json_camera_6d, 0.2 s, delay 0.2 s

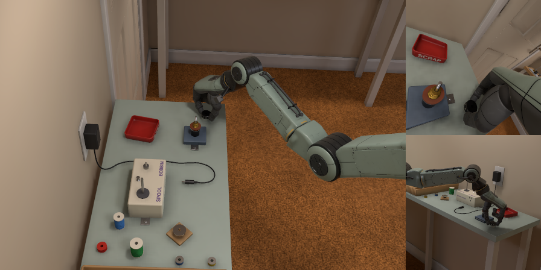R 10 -73 1512, -5 70 71, -71 -52 47, 15, tips 20 32 148, 20 77 150, 9 54 76, -13 52 68. Camera 1051, 5 -70 -71
{"arm": {"position": [0.010, -0.073, 1.512], "rotation": [-0.704, 0.479, -0.524, -0.708, -0.525, 0.472], "gripper": 0.015, "thumb": [0.020, 0.032, 0.148], "index": [0.020, 0.077, 0.150], "middle": [0.009, 0.054, 0.076], "ring": [-0.013, 0.052, 0.068]}}

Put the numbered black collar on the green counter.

{"arm": {"position": [0.010, -0.073, 1.512], "rotation": [-0.705, 0.480, -0.522, -0.708, -0.527, 0.470], "gripper": 0.019, "thumb": [0.019, 0.029, 0.148], "index": [0.020, 0.081, 0.151], "middle": [0.009, 0.053, 0.077], "ring": [-0.013, 0.051, 0.068]}}
